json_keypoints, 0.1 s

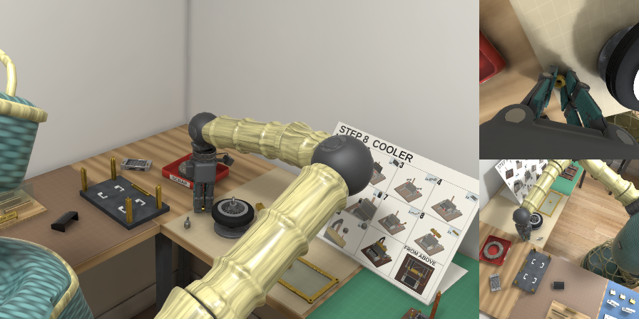R 793 -114 21, 0 0 -100, -92 -39 0, 18. Camera -397 -453 820, 87 18 -47, 23 -97 6
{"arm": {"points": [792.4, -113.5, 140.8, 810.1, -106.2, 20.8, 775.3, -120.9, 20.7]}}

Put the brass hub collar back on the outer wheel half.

{"arm": {"points": [792.5, -113.9, 154.5, 802.3, -110.0, 34.5, 783.5, -117.9, 34.4]}}
